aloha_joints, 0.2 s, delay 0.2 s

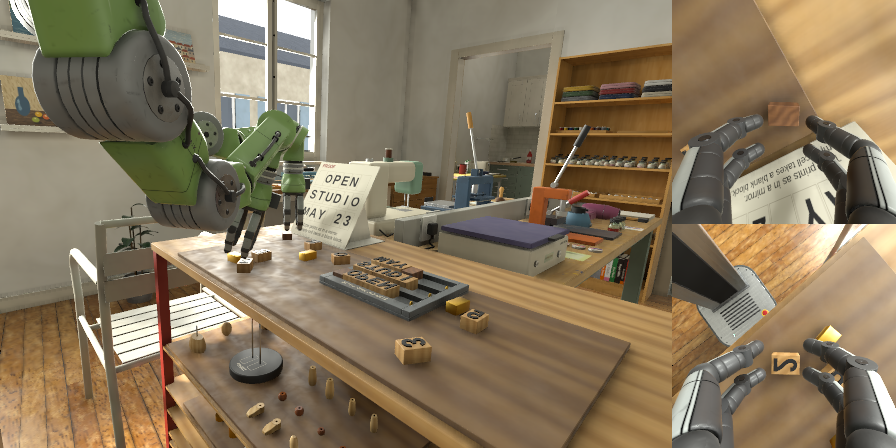R joints -41 10 24 80 126 162 101, 356 138 65, -25 16 -95, 56 83 -1, 42, tips 18 -29 146, 18 29 147, -18 29 146, -18 -30 147. L joints 14 22 41 35 138 121 7, 603 329 55, 0 0 -100, 46 89 0, 46, tips 19 31 147, 18 -31 147, -18 -31 147, -18 31 147. Torso joints 713. Base. Camera 42 -614 285, 60 78 -20, 80 -60 3
[0.246, 0.387, 0.721, 0.604, 2.417, 2.117, 0.122, 0.37, 0.019, 0.031, 0.147, 0.018, -0.031, 0.147, -0.018, -0.031, 0.147, -0.018, 0.031, 0.147, -0.718, 0.174, 0.426, 1.391, 2.205, 2.827, 1.765, 0.34, 0.018, -0.029, 0.146, 0.018, 0.029, 0.147, -0.018, 0.029, 0.146, -0.018, -0.030, 0.147, 0.713, 0.000, 0.000, 0.000]

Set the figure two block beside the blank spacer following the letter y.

[0.246, 0.387, 0.722, 0.604, 2.417, 2.117, 0.122, 0.37, 0.019, 0.031, 0.147, 0.018, -0.031, 0.147, -0.018, -0.030, 0.147, -0.018, 0.031, 0.147, -0.726, 0.192, 0.359, 1.444, 2.264, 2.775, 1.860, 0.34, 0.018, -0.028, 0.146, 0.018, 0.029, 0.147, -0.018, 0.029, 0.146, -0.018, -0.030, 0.147, 0.713, 0.000, 0.000, 0.000]
